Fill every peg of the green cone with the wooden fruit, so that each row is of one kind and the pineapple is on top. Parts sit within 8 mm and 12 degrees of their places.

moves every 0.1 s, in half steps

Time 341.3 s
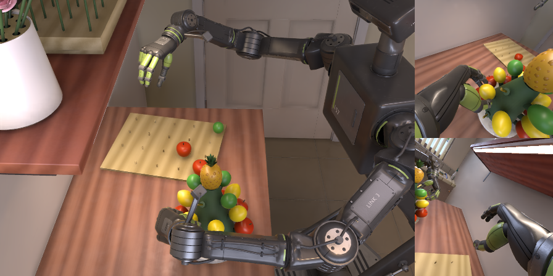C540 R459675520470582451457443430058t515510624i523583626m506583626r490541566l478539559e538688594 L482716427539574554587491451041t514483624i524426626m505428625r490458556l478459551e559686385

L492482491t501505500i500493500m501491501r500502506l501502505
L482470485t501501500r500501504l501501503
L473454490498502501500t501499500r500500503l500500502
L470440504496504505500r500500502l500500502
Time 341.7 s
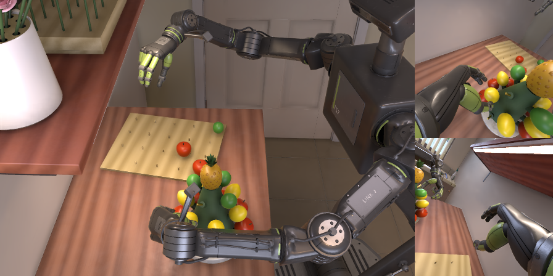C540 R459675520470582452457443430058t515510624i523583626m506583626r490541566l478539559e538688594 L478710425539575554586490451054t515488624i524419626m506420626r490460562l479461555e554682389

L477428535493510509500r500500502
L487426564491516512500r500500502
L499436587489518513500r500500502l501500502e478460530
L509450600489516513500r500500502
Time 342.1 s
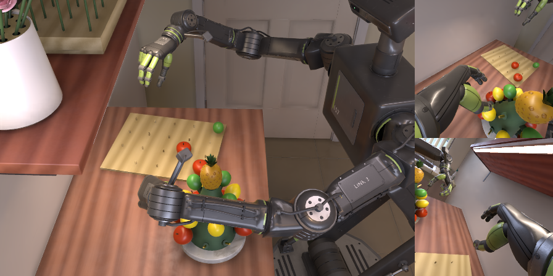C540 R459675520470582451457443430058t515510624i523583626m506583626r490541566l478539559e538688594 L474696437538581545582494443053t515487624i524419626m506420626r490460564l478461557e548672396

L517466606489514513500r500500502
L520478607492512514500i500501500l500500501
L524490609492512514500l500500501
L528498612491512512500
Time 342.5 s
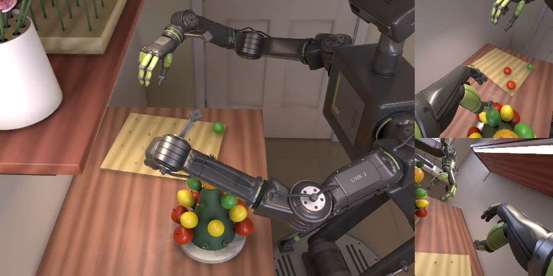C540 R459675520470582451457443430058t515510624i523583626m506583626r490541566l478539559e538688594 L477691460533587535576497435053t515487624i524419626m506420626r490460566l479461559e546671400

L531508610493510511500e486498527
L533514606493508511500
L534520603491508512500
L536526602493510511500
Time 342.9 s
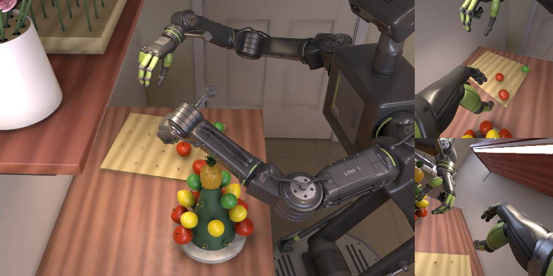C540 R459675520470582451457443430058t515510624i523583626m506583626r490541566l478539559e538688594 L483694483528592527571499430053t515487624i524420626m506420626r490460566l479461559e543671406

L536530602494510513500
L538534601492508514500
L537536597491506512500e484498551
L538542594491508512500
